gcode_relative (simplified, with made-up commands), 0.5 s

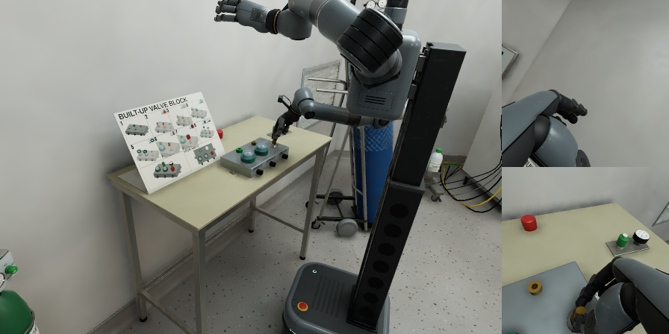R 426 -130 940, 23 40 -89, 45 -85 -27, 1, tips 17 34 124, 24 58 124, 6 45 63, -14 43 57. L 494 166 1439, 74 -64 -21, -67 -67 -33, 96, tips 17 13 122, 29 -106 123, 6 -107 125, -18 -107 121. Base. Camera 31 1163 1493, 32 -82 -47, -92 -39 5

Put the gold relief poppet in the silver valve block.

T1 G91 G1 X-3.2 Y5.7 Z-11.4 A-7.8 B-3.9 C0.3 S0.0
